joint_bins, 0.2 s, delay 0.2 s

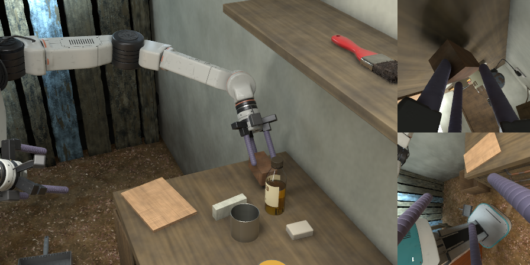R joints 133 80 50 137 118 50 -51, 422 -104 235, 9 80 -60, 97 -20 -11, 116. L joints 81 49 88 55 112 60 -107, 826 369 69, 45 -54 -71, 89 29 35, 57. Torso joints 764. Camera 1154 -917 964, -33 79 -51, 93 36 -3

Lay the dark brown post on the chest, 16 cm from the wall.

128 128 128 128 128 128 128 255 126 129 130 128 130 126 127 105 128
